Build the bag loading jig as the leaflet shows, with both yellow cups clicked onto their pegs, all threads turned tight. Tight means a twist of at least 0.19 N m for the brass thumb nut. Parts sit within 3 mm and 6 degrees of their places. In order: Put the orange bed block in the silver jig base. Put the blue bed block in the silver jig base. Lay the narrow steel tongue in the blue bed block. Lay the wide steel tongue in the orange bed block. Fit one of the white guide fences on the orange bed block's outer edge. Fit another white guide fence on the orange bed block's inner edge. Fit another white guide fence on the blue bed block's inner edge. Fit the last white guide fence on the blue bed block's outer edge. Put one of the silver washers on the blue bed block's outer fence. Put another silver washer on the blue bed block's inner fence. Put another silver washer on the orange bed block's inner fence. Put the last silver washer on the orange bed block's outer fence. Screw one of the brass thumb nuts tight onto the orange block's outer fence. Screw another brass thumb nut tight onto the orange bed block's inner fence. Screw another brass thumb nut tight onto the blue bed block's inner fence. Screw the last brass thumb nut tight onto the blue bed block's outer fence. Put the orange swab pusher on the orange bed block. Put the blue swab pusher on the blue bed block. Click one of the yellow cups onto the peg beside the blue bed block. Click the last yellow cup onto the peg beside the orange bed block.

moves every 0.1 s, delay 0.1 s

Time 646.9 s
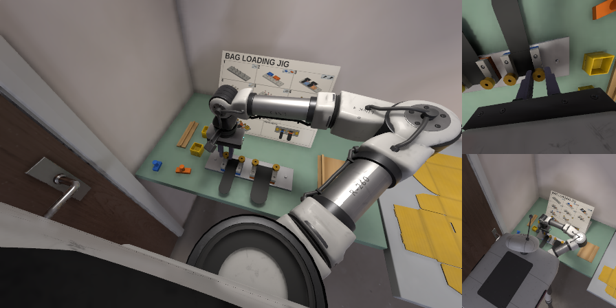C553 R494625339499600498407500537023e574553299

R500501501500563499500
R500501500500563499500
R500501500499563499500
R500501500499559500500
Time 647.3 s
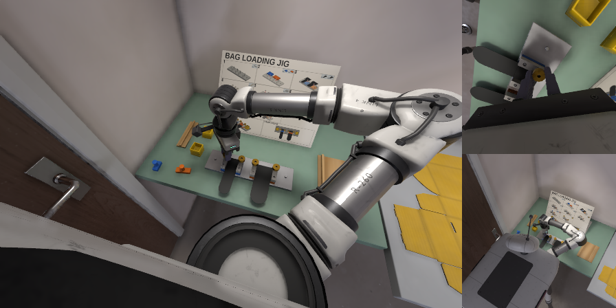C553 R494625339499600499470501595023e573547299

R500500500499538500500
R500500500499516500500
hold
hold
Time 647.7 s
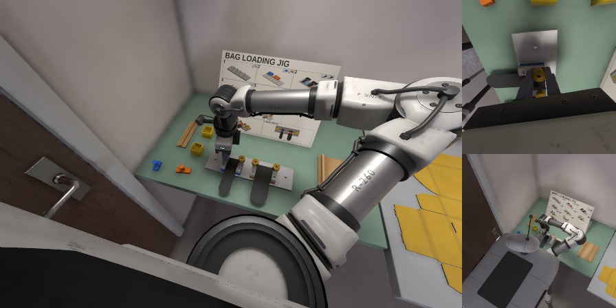C553 R494625339499600499515501599023e571542298

R500500500500500500510
R500500500500500500507
hold
hold
R500500500500495500500
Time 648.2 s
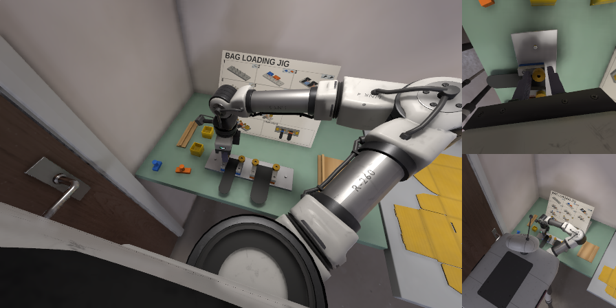C553 R494625339499600499515501599033e571542298

R500500500500475500500
R500500500500453500500e505516503
R500501500500440500500
R500501501500437500500
